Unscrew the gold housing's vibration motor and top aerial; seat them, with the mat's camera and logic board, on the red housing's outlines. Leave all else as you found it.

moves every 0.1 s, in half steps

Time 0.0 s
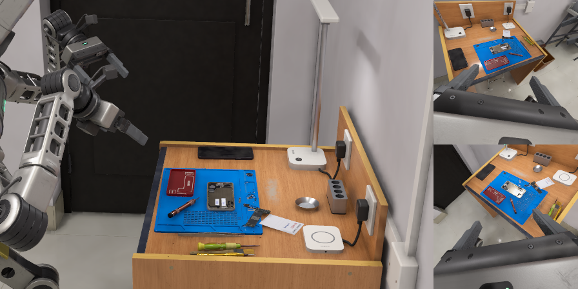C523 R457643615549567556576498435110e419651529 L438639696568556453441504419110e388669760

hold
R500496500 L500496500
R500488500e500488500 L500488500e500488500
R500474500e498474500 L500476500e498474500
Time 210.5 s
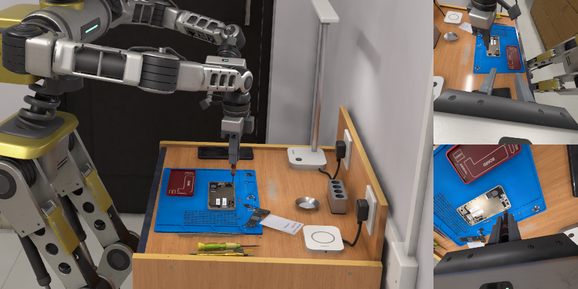C523 R518683672500600500535500594011e474608618 L507658719481560423403500524040e459617803

R498498501500612500500
R500498500500612500500
R500498500500612500500
R500500500500612500500
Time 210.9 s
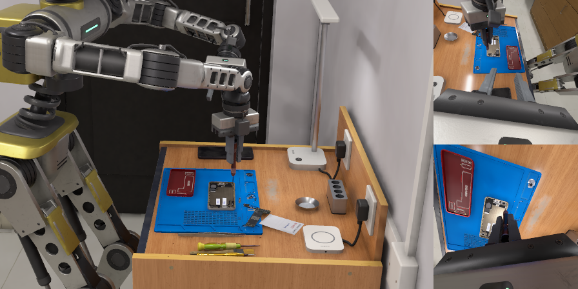C523 R518683672500600500593500538011e475607618 L507658719481560423403500524040e459617803

R500500500500612500500
R500500500500612500500
R500500500500612500500
R501500502500612500500
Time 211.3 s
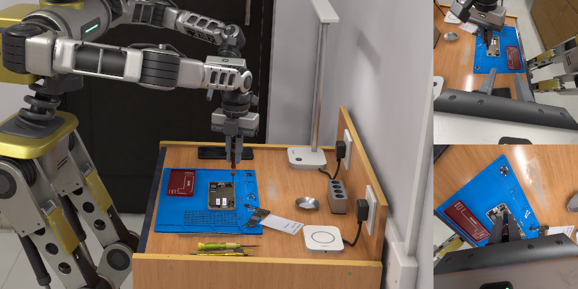C523 R518683672500600500591500458011e475607618 L507658719481560423403500524040e459617803

R501500502500612500500
R500500500500612500500
R500500500500612500500
R498500501500612500500
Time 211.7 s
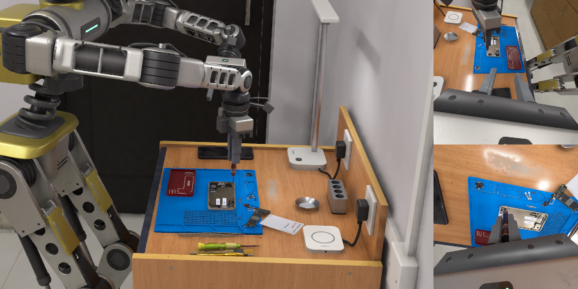C523 R518683672500600500530500405011e475606619 L507658719481560423403500524040e459617803

R498500501500612500500
R499500498500612500500e504492505
R499500498500612500500
R501500502500612500500
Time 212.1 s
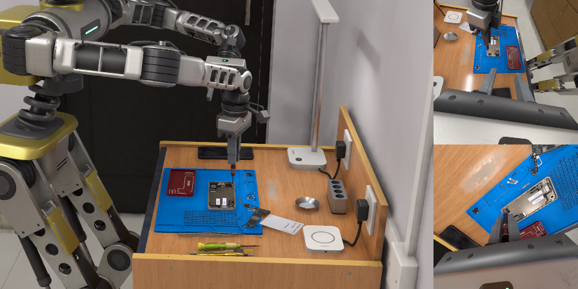C523 R518683672500600500450500413011e475605619 L507658719481560423403500524040e459618803

R500500500500612500500
R500500500500612500500
R500498500500612500500
R500500500500606500500
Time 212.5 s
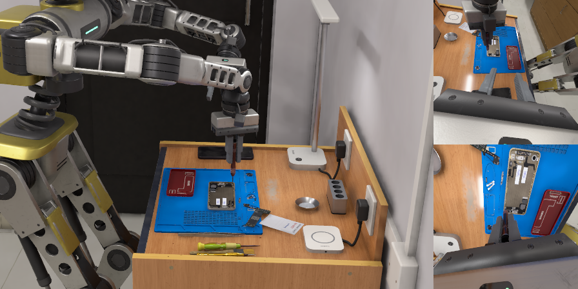C523 R518683672500600500402500478011e475604620 L507658719481560423403500524040e459618803

R500500500500568500500
hold
hold
hold
hold
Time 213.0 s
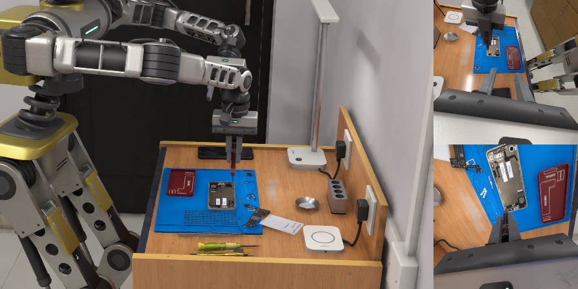C523 R518683672500600500400500508011e475604620 L507658719481560423403500524040e459618803

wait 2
R502504499
R502508499
R500508500
hold
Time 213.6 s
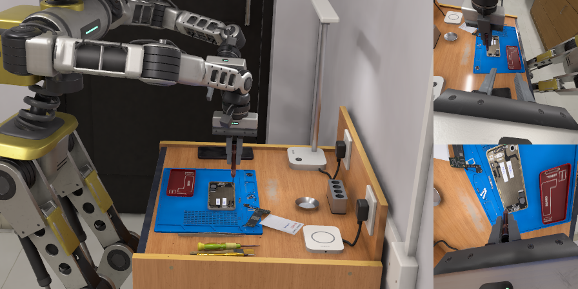C523 R518684672500600500400500508011e475605620 L507658719481560423403500524040e459618803

R500504500
R500504500
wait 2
R500504500500456500500
R500504500500410500500
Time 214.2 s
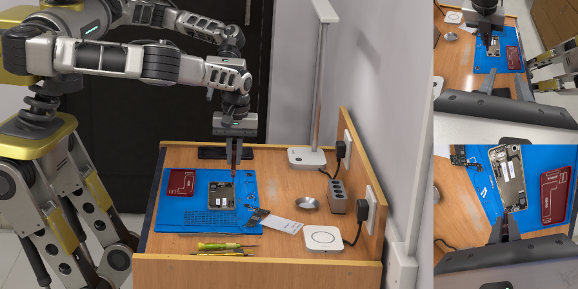C523 R518684672500600500400500504011e475605620 L507658719481560423403500524040e459618803

R499504498500388500500
R499504498501386502500
R499504498501386502500
R500504500500386500500
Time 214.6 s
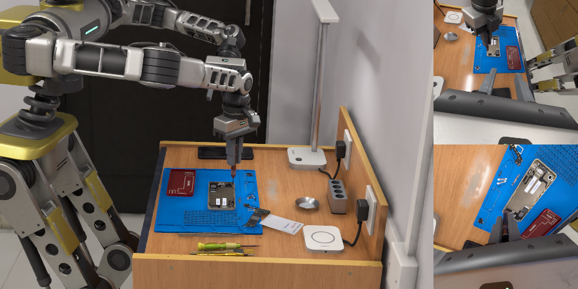C523 R518684672500600500435500424011e475606619 L507658719481560423403500524040e459618803

R500504500500386500500
R500504500500388500500
R498504501500388500500
R498504501500386500500
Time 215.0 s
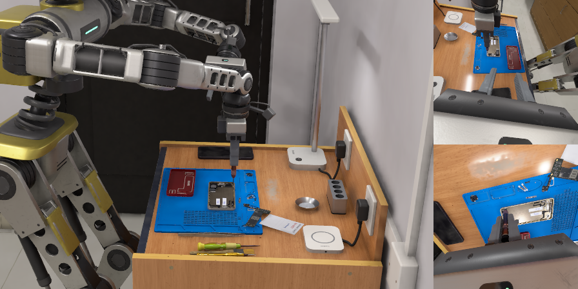C523 R518684672500600500501500400011e475607619 L507658719481560423403500524040e459618803

R498504501500386500500
R499504498500386500500e500500500
R499504498500386500500
R498504501500386500500
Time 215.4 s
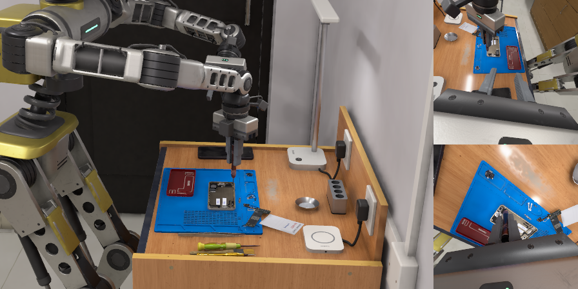C523 R518684672500600500575500434011e475607619 L507657719481560422403500524040e459617803

R500504500501388502500
R500504500501388502500
R500504500500388500500
R500504500500386500500
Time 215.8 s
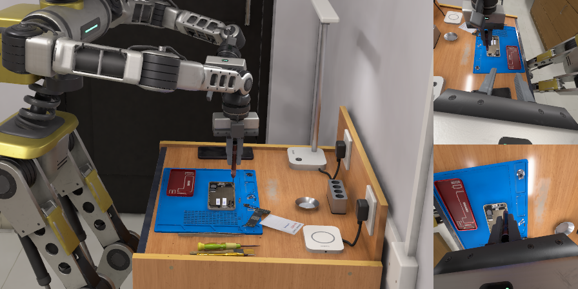C523 R518684672500600500598500520011e475608619 L507658719481560423403500524040e459617803

R500504500500386500500
R500504500500388500500
R498504501500388500500
R498504501500388500500
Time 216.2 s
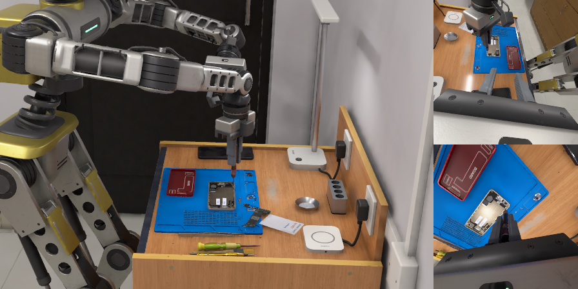C523 R518684672500600500551500586011e474609619 L507658719481560423403500524040e459617803

R498504501500386500500
R500504500500394500500
R499504498500434500500
R499504498500476500500
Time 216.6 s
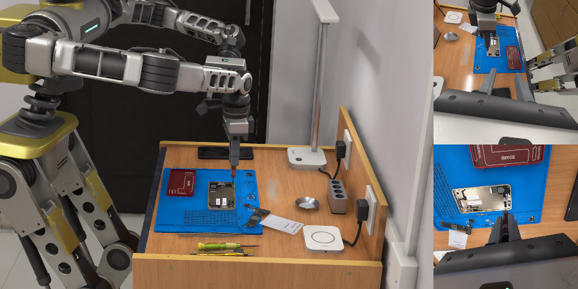C523 R518684672500600501484500599011e474609618 L507658719481560423403500524040e459617803

hold
hold
R500502500
R500498500
R500494500
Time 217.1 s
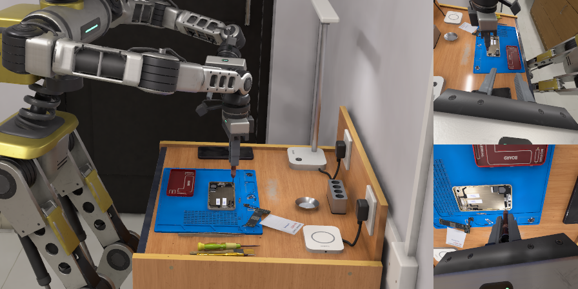C523 R518684672500600500482500598011e474609618 L507658719481560423403500524040e459617803

R500490500
hold
hold
hold
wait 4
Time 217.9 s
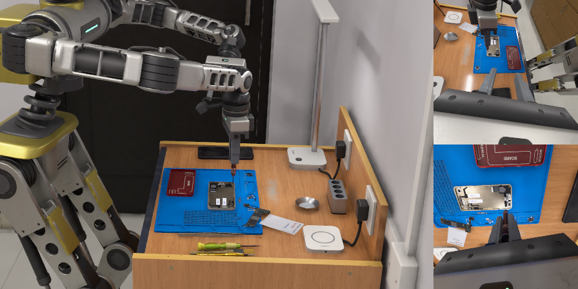C523 R518683672500600500482500598011e474608618 L507658719481560423403500524040e459617803

R498500501500546500500
R498500501500592500500
R500500500500610500500
R502500499500610500500e501490504
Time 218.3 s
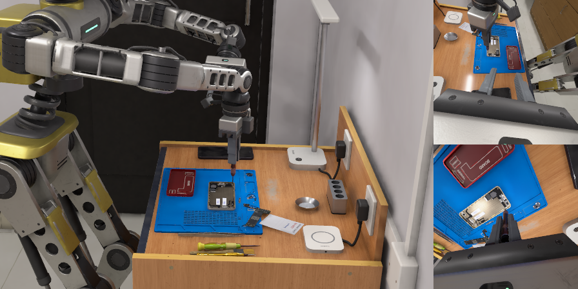C523 R518683672500600500544500590011e474608618 L507658719481560423403500524040e459617803

R500500500500612500500
R500500500500612500500
R501500502500612500500
R501500502500612500500
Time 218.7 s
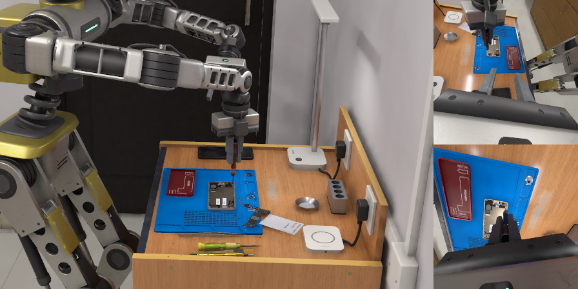C523 R518683672500600500593500538011e475607619 L507658719481560423403500524040e459617803

R501500502500612500500
R499500498502612499500
R500498500500612500500
R500498500500612500500
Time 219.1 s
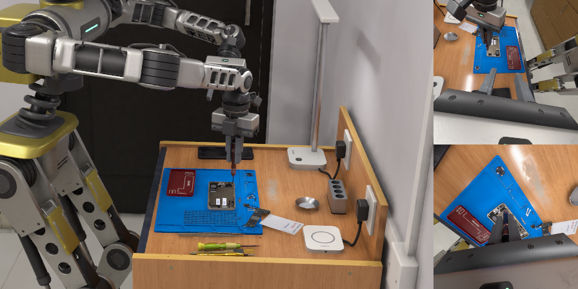C523 R518683672500600500591500457011e475607619 L507658719481560423403500524040e459617803

R500500500500612500500
R500502500500612500500
R500500500500612500500
R500500500500612500500e501488502
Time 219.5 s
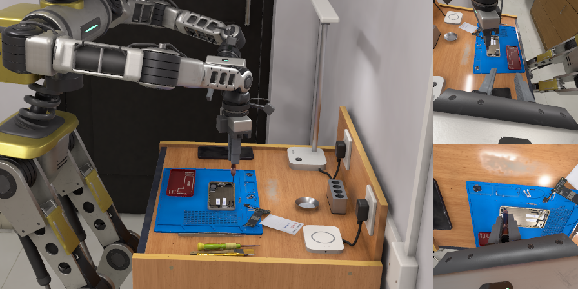C523 R518683672500600500520500402011e475606619 L507658719481560423403500524040e459617803

R500500500500612500500
R500500500500612500500
R500500500500612500500
R500500500500612500500
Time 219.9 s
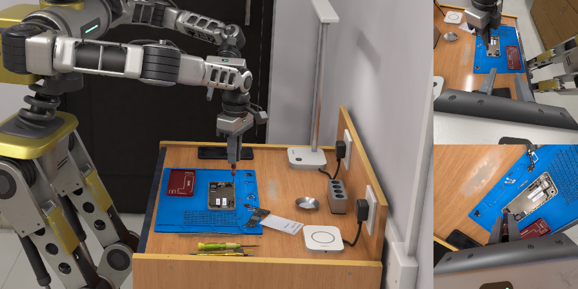C523 R518683672500600500441500419011e475605619 L507658719481560423403500524040e459617803

R498500501500612500500
R500500500500612500500
R500500500500612500500
R500498500500606500500
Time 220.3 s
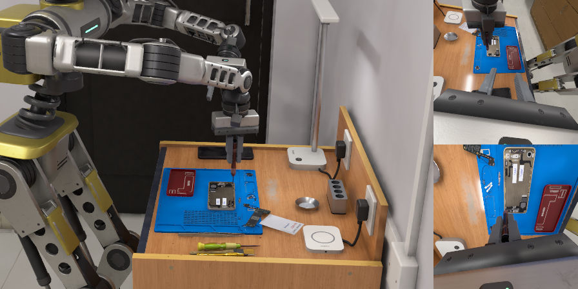C523 R518683672500600500401500488011e475604620 L507658719481560423403500524040e459617803

R500498500500566500500
R500500500500524500500
hold
hold
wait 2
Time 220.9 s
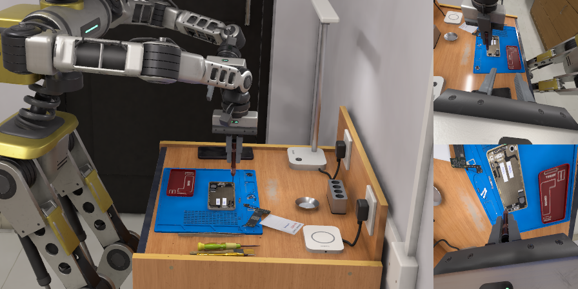C523 R518683672500600500400500508011e475603620 L507658719481560423403500524040e459617803

hold
R500502500
R500506500
R500506500
R500506500
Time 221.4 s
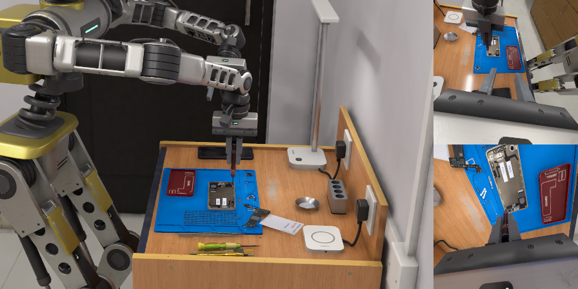C523 R518684672500600500400500508011e475604620 L507658719481560423403500524040e459617803

R500504500
R500504500
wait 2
R500504500500456500500
R500504500500410500500
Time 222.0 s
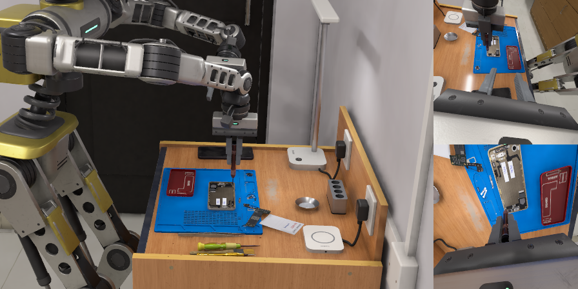C523 R518684672500600500400500496011e475604620 L507658719481560423403500524040e459617803

R499504498500388500500
R499504498500386500500
R499504498500386500500
R499504498500386500500
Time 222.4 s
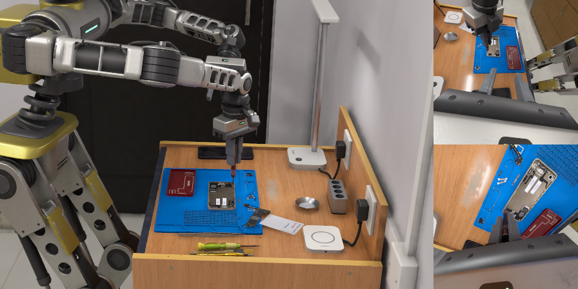C523 R518684672501600500435501424011e475606619 L507658719481560423403500524040e459617803

R498504501498386501500
R498504501498386501500
R498504501500386500500
R502504499501388502500
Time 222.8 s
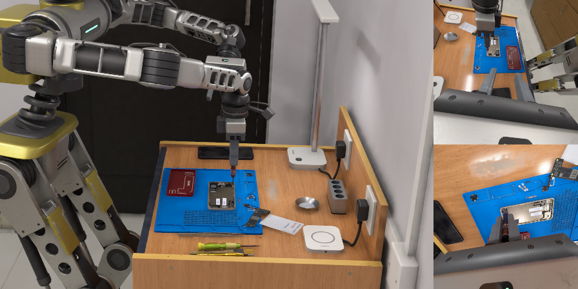C523 R518684672500600500512500401011e475607619 L507658719481560423403500524040e459617803

R500504500500388500500
R500504500500386500500
R497504499500386500500
R497504499500386500500
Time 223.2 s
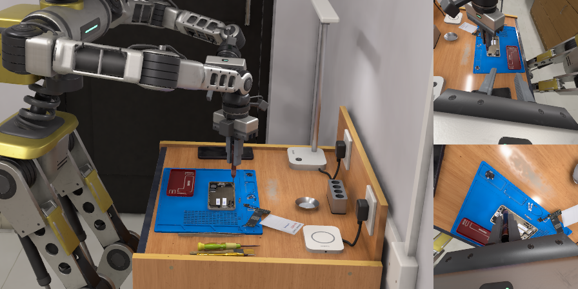C523 R518684672500600500575500433011e475607619 L507658719481560423403500524040e459617803

R497504499500386500500
R500504500498386501500
R500504500498386501500
R500504500500386500500
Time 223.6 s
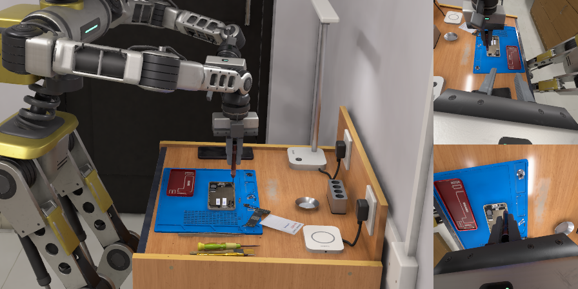C523 R518684672500600500598500520011e475608619 L507658719481560423403500524040e459617803

R498504501500386500500
R498504501500386500500
R500504500501386502500
R500504500499386503500
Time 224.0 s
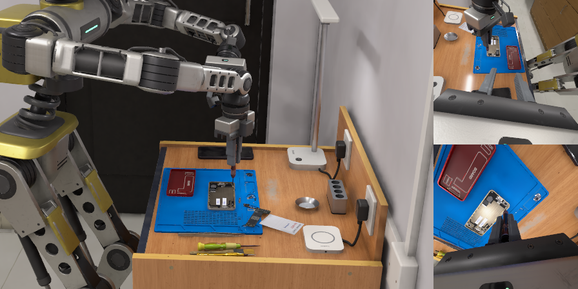C523 R518684672500600500551499586011e474609618 L507658719481560423403500524040e459617803

R499502498500386500500
R500502500500394500500
R500502500500434500500
R498502501500476500500
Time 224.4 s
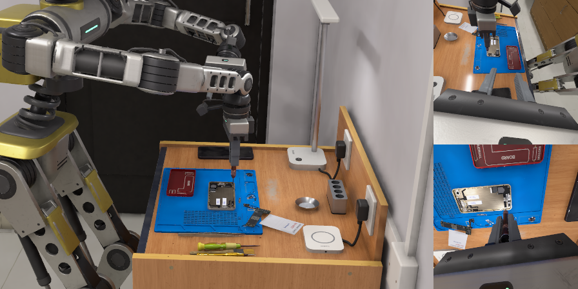C523 R518684672500600500484500599011e474609619 L507658719481560423403500524040e459617803

hold
hold
R500500500
R500496500
R500492500
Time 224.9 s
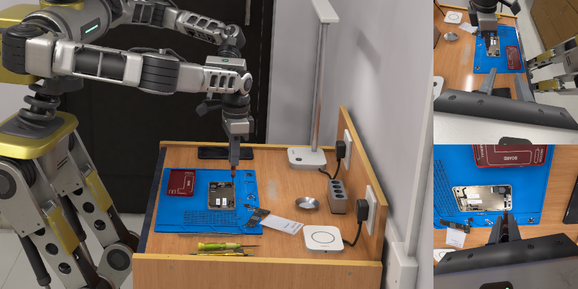C523 R518684672500600500482500598011e474609618 L507658719481560423403500524040e459617803

R500490500
hold
hold
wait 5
R502496499500508500500e501488502
